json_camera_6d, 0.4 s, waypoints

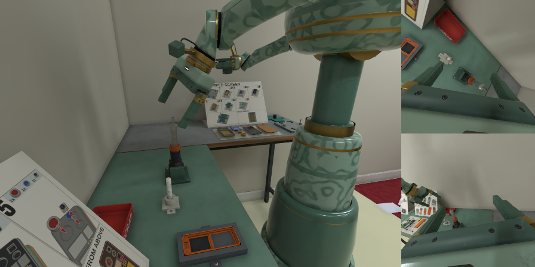R 41 -295 826, -84 26 -47, -53 -28 80, 110. L -71 -60 485, -52 79 33, -52 -60 61, 110. Base. Camera 374, -2 -94 -33
{"right": {"position": [0.041, -0.295, 0.826], "rotation": [-0.078, -0.925, -0.373, -0.530, -0.278, 0.801], "gripper": 0.110}, "left": {"position": [-0.071, -0.060, 0.485], "rotation": [-0.676, -0.144, -0.723, -0.521, -0.601, 0.606], "gripper": 0.110}, "base": [0.000, 0.000, 0.000]}

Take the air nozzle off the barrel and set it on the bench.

{"right": {"position": [0.041, -0.295, 0.826], "rotation": [-0.078, -0.924, -0.373, -0.530, -0.279, 0.801], "gripper": 0.110}, "left": {"position": [-0.034, -0.104, 0.541], "rotation": [-0.718, -0.666, -0.201, 0.189, -0.465, 0.865], "gripper": 0.110}, "base": [0.000, 0.000, 0.000]}
